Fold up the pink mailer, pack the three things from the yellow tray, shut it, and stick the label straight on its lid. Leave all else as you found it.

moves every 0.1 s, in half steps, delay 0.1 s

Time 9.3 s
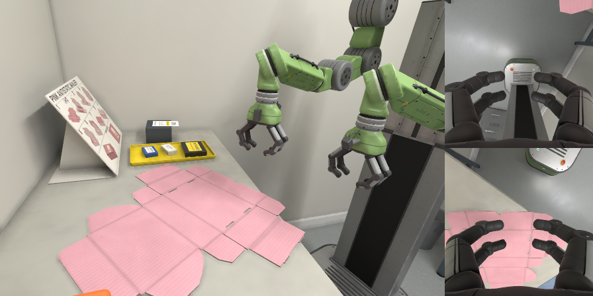C523 R530569410500600499581499441043t518470631i518530630m482530630r482470630e592514455 L589575384500600500448500585043t518530631i518471631m482471631r482529631e664529392

Re497504497
hold
hold
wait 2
L503500499
L504502495497502501500
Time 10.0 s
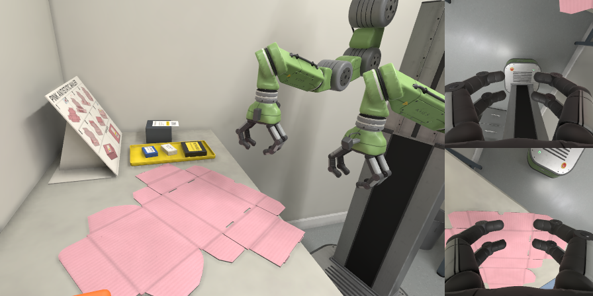C523 R530569410500600500582500442043t518470631i518530630m482530630r482470630e592514455 L589575384500600500448500585043t518530631i518471631m482471631r482529631e664529392

L505504489495504502500
L504508484492506503500
L505510478490508504500
L507512473486512503500
L509514467483514504500e519498501
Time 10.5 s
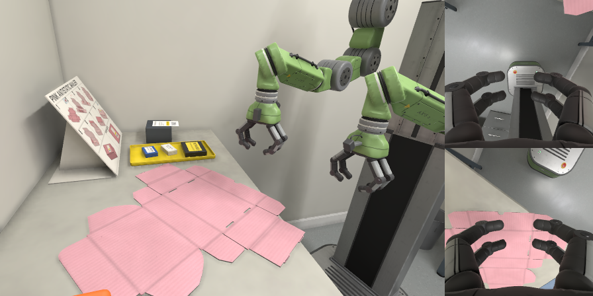C523 R530569410500600500581500442043t518470631i518530630m482530630r482470630e592514455 L589578379498600493452505588043t518530631i518471631m482471631r482529631e666530392

L509514463481516505500e525496502
Re498498499 L509514458480518507500e529496503
Re498504499 L508514456477522508500e531498504
Re498506499 L506512453475524509500e533498505
L506512453472526510500
